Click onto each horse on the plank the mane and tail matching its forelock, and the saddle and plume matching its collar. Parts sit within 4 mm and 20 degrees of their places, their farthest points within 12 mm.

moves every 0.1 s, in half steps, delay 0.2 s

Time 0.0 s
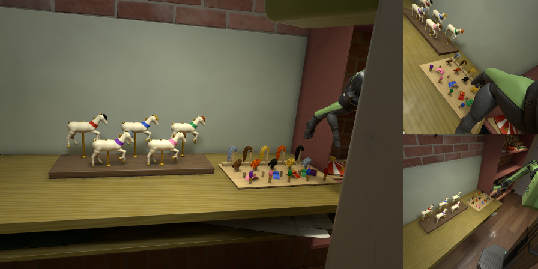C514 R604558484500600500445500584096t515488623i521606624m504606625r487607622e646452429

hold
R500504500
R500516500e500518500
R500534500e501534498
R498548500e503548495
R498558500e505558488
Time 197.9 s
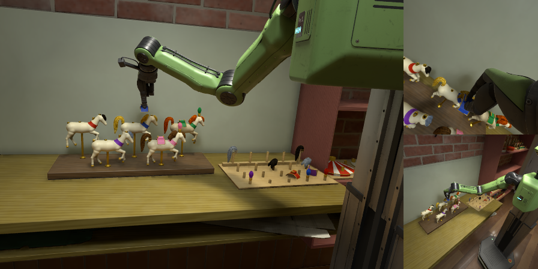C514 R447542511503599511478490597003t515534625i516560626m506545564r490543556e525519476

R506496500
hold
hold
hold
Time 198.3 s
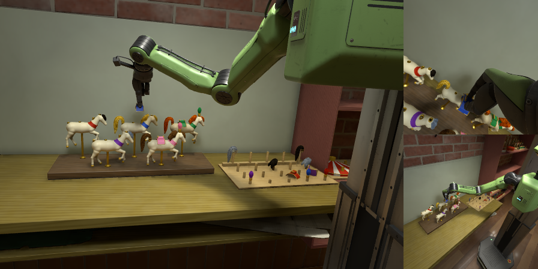C514 R446541511503599511477490597003t515534625i516560626m506545564r490543556e520519475

R491502513499502501500 B500500500
R483504527
R473512543494504503500
R464522551493504504500
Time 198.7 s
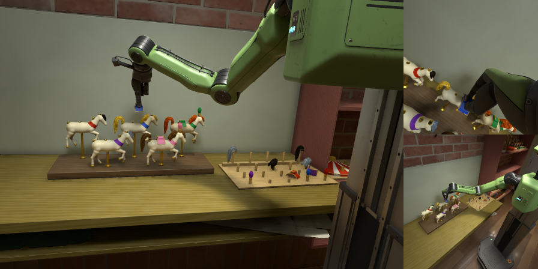C514 R444542512502599510478490597003t515534625i516560626m506545564r490543556e520519475

R466534545495504506500
R478546532496502504500
R493544516499500504500
R499532504
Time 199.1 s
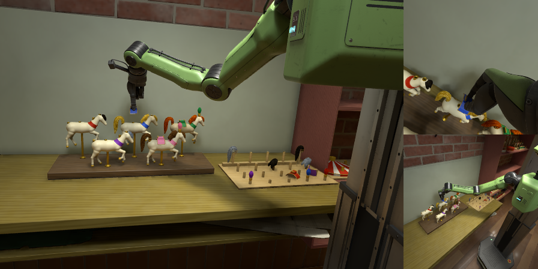C514 R437547521500600506481494598003t515534625i516560626m506545564r490543556e513516474

R500524500t503513495i501488496m500500499
R500520500500498500500
R500518500
R500516500
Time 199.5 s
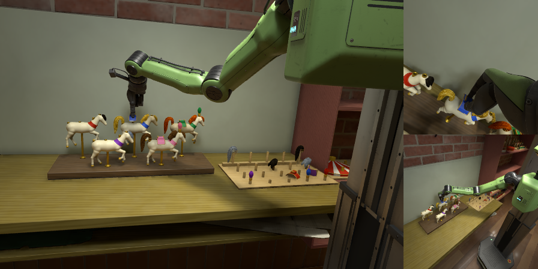C514 R437554523498600505480495598003t516534624i516560626m506545563r490543556e513517473

R500514500
R501514499500500500500
R500514500
R500518500500498500500
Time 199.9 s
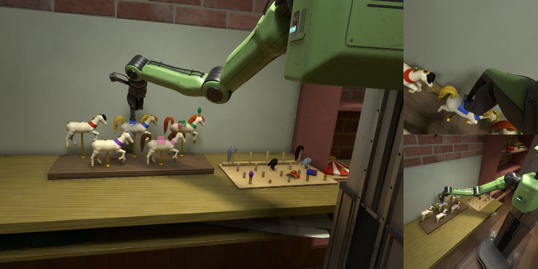C514 R437557523498600505479495598003t516534624i516560625m506545563r490543556e514518473

hold
hold
hold
R497516503500496500500t502517495i503484495
R497528506503492500500t502518494i503484494
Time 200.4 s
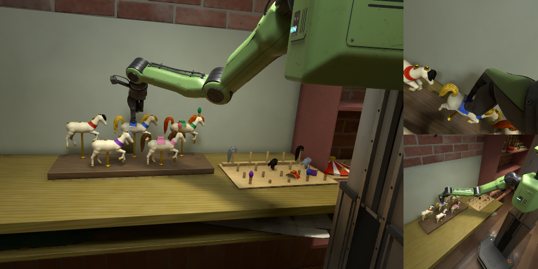C514 R437559523498600505479495598003t516534624i515560625m506545563r490543556e514518472

R500538508t501515496i502486495
R500548511499496499500t501509498i501492497m500500501r500500501
R500550514t501508498i501492498m500500503r500499502
Rm500499504r500499503
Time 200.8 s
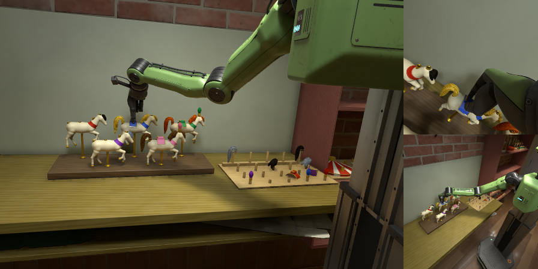C514 R437559523497600506475493597004t515534624i515560626m506545563r490543556e514518472

hold
Rm500500503r500499502
R507544510
R507526504501500499500
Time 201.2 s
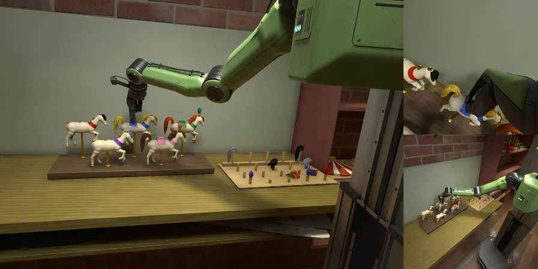C514 R436559523497600505475494597006t512531624i516560626m506544566r490542559e512518472

R507506501501502499500
R507502501
R506502500501500499500
R506502500r500500501
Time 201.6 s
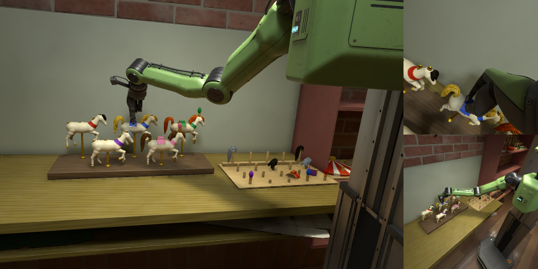C514 R436559523497600506476494597005t513532624i515560626m506544568r490541560e514518472

hold
Rt501507499i501493498
Rt500502499i500497499r500500499
Rt500499500i500501500r500500499
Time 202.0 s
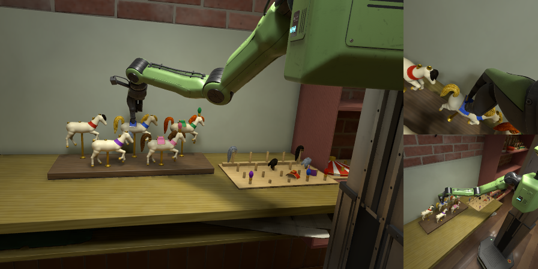C514 R436559523498600506475494597004t514533625i515560626m506544568r490541561e514519472

Rt500498500i500502500
Rt500496500i500503500
Rt500495500i499504500
Rt500486500i499512500m500500502r500499503
Rt500483500i499512500r500499504
Rt501486500m500500502r500499505
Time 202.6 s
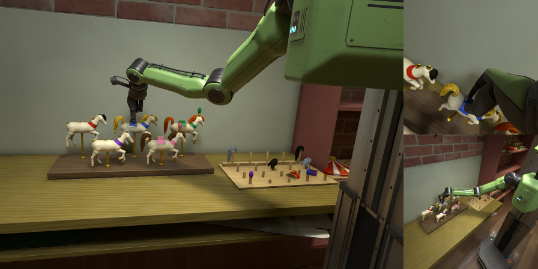C514 R437559523498600506476494597008t514531624i515563626m506544568r490541560e515519472

Rt501497500i500503499m500500502
Rt501502500m500500502
Rm500500502
R500496500t500502500m500499503r500500501
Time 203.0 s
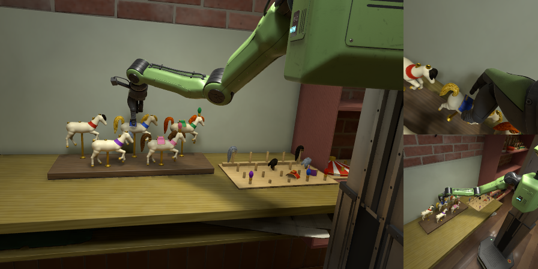C514 R437560523498600506476494597030t515515624i514575626m506544570r490540564e515519473

R500478500
R498460496501500499500
R495450482503494497500
R492452468505484494500
R487466452507474496500
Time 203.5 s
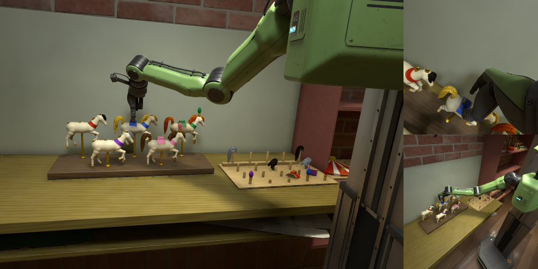C514 R437555523498600507476493597026t515518624i515575625m507543574r490540566e515518473

R485482445507470496500
R488494451506474497500
R492496465504482498500
R494498480501490499500
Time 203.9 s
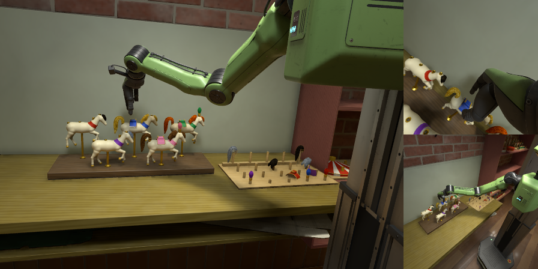C514 R434548514500599512460489591026t515519624i515575625m507543574r490540566e516519472

hold
hold
hold
hold
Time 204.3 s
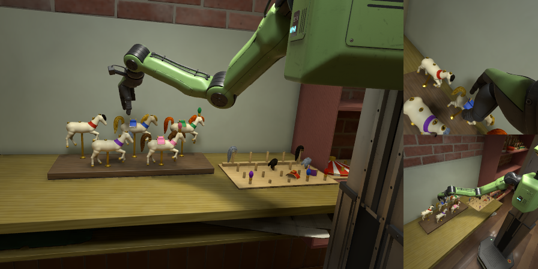C514 R433547510500599514452488587026t515519624i515575625m507543574r490540566e517521471

hold
B499500500
B494500500
B488500501
B481500502
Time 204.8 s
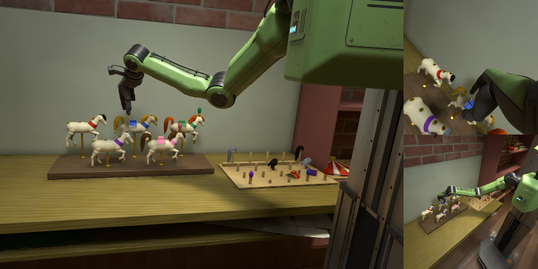C514 R433547510500599513453488587026t515519624i515575625m507543574r490540566e517521471

B475500502
B468500502
B462500503
B457500503
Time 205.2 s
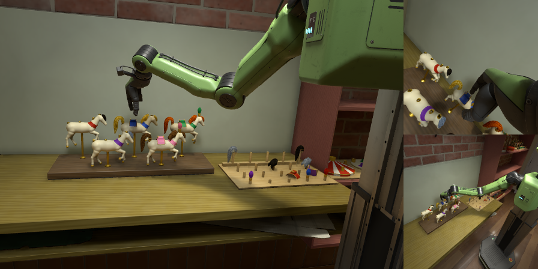C514 R442547509500599513452488587026t515519624i515575625m507543574r490540566e523521471

B452500503
B447500504
B442500504
B438500504
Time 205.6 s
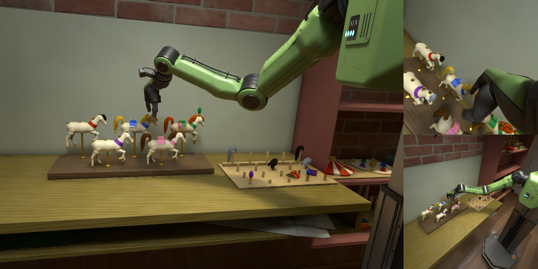C514 R459547508500599513452488587026t515519624i515575625m507543574r490540566e540521471

B434500504
B431499505
B429499505
B427500503
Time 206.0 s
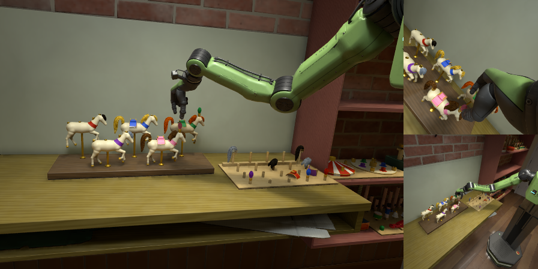C514 R484547507500599513451488586026t515519624i515575625m507543574r490540566e565521470

B425500502
B424500504
B424499505
B425499505
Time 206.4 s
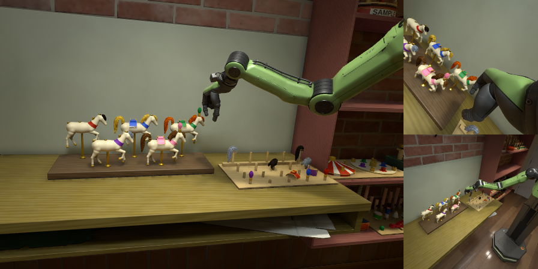C514 R514547506500599513450488586026t515519624i515575625m507543574r490540566e595521471

B425500504
B426500503
B428500504
B431500505
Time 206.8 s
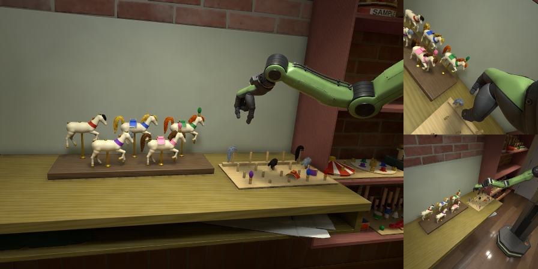C514 R540547505500599513449488585026t515519624i515575625m507543574r490540566e625521471

B434500504
B437500504
B441500504
B446500503
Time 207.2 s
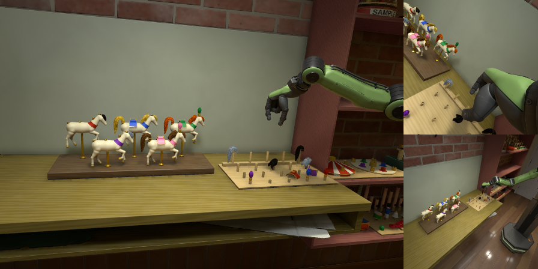C514 R568547505499599513448488584026t515519624i515575625m507543574r490540566e653521472

B451500503
B456500503
B462500503
B468500502
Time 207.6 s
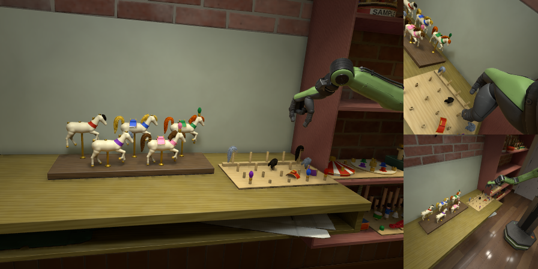C514 R592547505499599513447488584026t515519624i515575625m507543574r490540566e676521472

B474500502
B480500501
B486500501
B493500500
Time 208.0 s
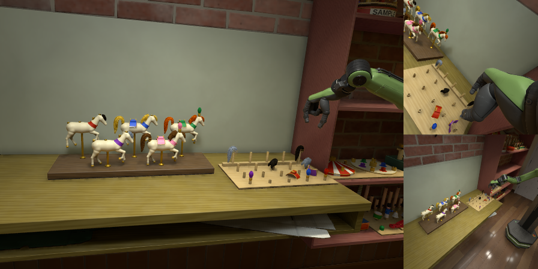C514 R603547505499599513446488584026t515519624i515575625m507543574r490540566e689521473

hold
hold
R496518496499498499500 B500500500
R497538494499494499500
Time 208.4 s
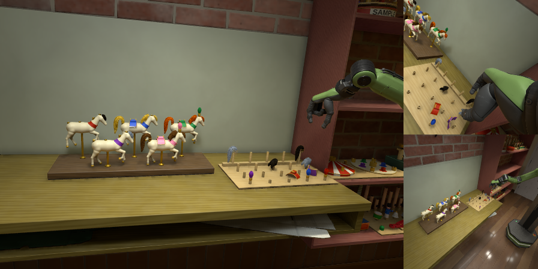C514 R607547505499599513446488583026t515519624i515575625m507543574r490540566e692521473

R496560490497492497500
R493576487496490498500
R491588484496488498500
R492590486496488501500
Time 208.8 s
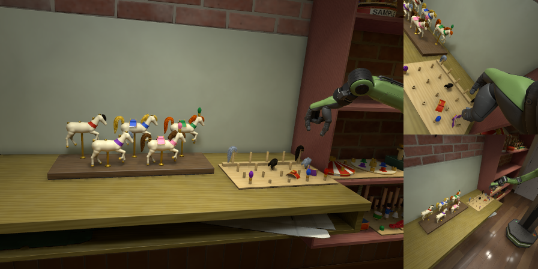C514 R606556503500599512442491581026t515519624i515575625m507543574r490540566e693523471

R494586484496488501500
R495578486496488504500
R495558488
R497538494497496503500
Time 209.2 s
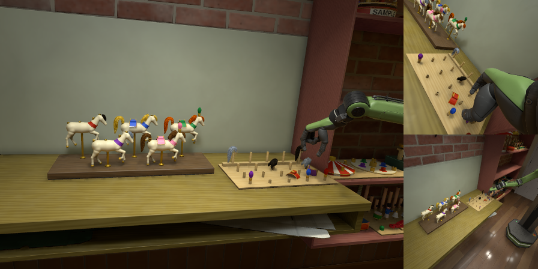C514 R604575500499600508435493576026t515519624i515575625m507543574r490540566e694527467

R497518497
R499508499
R499502499501498501500
hold
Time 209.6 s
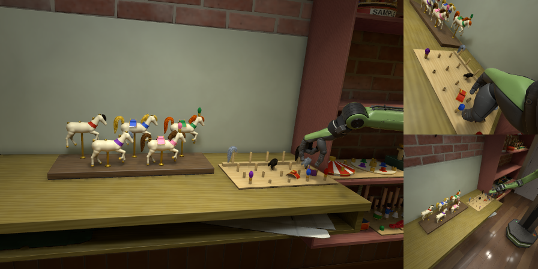C514 R603582499497600506433493574026t515519624i515575625m507543574r490540566e694529464

R501502499500500500500
hold
R500500500
hold
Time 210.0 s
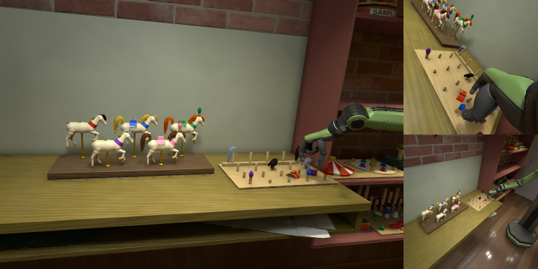C514 R603582499497600507433493574026t515519624i515575625m507543574r490540566e695529464

R500502500t500504500i500497500
R501518501t500505500i500496500
R501536501497498500500i500496500
R501548501496498501500t500504500i500496500
R500548500t500504500i500496500
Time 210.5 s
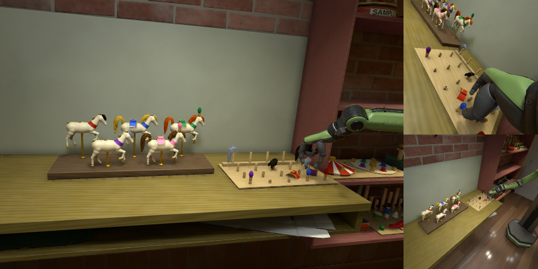C514 R604585499497600506433494574021t515522624i515572625m507543574r490540566e694529464

R501538499497498500500t500504500i500496500
R501524499t500504500i500496500
Rt500504500i500496500
Rt499504500i500496500
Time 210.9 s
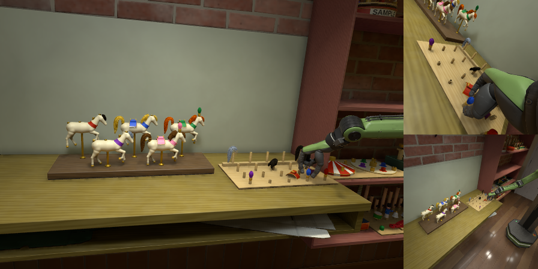C514 R604594499497600503432495573014t515526624i515568625m507543574r490540566e692530462

Rt499504500i500496500
R500500500t500504500i501496500
Rt500504500i500496500
R500500500t500504500i500496500
